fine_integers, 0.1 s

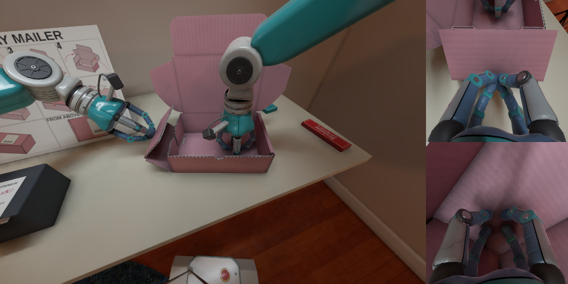R 432 -70 15, 0 -2 -100, 100 2 0, 23, tips 0 -18 123, 17 0 123, 0 19 123, -23 0 123. L 428 149 69, 3 -74 -67, -69 -49 52, 0, tips 0 6 120, 4 0 120, 0 -6 120, -4 0 120. Base. Head 2 46. Camera 164 -29 313, 69 5 -72, 4 -100 -3
43201,-6986,1499,21864,22330,-247,2290,0,-1760,12288,1676,0,12257,0,1870,12283,-2260,0,12349,42801,14925,6860,21742,-8628,4176,0,0,643,11975,399,0,12030,0,-629,12021,-413,0,12017,0,0,0,387,7990

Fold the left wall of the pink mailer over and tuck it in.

42980,-6638,316,21965,22507,-118,3064,0,-2057,12388,2570,0,12554,0,2281,12432,-1514,0,12347,42884,14333,6860,21792,-8628,4158,0,0,-1430,10379,-2790,0,9087,0,2615,9149,2776,0,9085,-1,5,-1,384,7989
